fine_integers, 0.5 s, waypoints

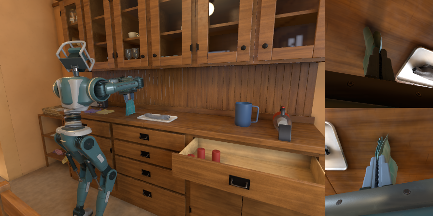R 461 -96 335, 8 -9 -99, -17 98 -10, 3. L 582 -76 336, 2 -11 -99, 17 -98 11, 2. Base. Camera -834 -1260 599, 85 50 -20, 50 -86 -3
46097,-9577,33517,-2706,30562,-1514,282,58172,-7573,33617,30234,2630,144,175,0,0,0

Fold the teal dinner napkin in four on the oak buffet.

46123,-9709,33516,-2775,30541,-1608,194,58217,-7774,33617,30169,2625,157,134,-7,-19,-1
